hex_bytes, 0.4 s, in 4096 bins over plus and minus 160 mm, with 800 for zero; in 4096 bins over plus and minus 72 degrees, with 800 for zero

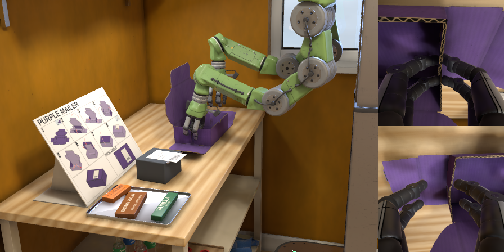R 108 545 2010, -3 100 -6, -36 -6 -93, 40, tips 19 -28 146, 18 28 145, -18 39 146, -18 -39 146. L -9 614 1779, -22 97 10, -37 1 -93, 0, tips 19 4 145, 18 -9 140, -18 -6 139, -18 7 138. Base. Camera 656, -1 31 95, 100 4 0

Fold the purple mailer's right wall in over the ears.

9634348A1713800800A848008008008007FE80E8007B180180084E8018017FA801800800800FFF800800800800800800800800800800800800800800800
